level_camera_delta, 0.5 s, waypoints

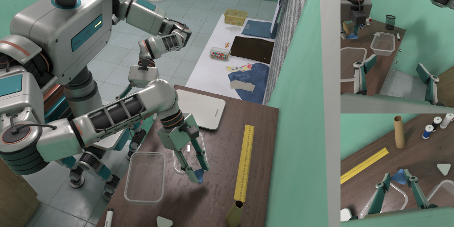R 74 684 403, 41 84 -35, -65 0 -76, 44. L -130 648 597, -17 44 -88, -98 0 19, 122. Camera 751, -1 73 68, 100 2 0

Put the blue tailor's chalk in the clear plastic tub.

R373468498500462501494 L500500500
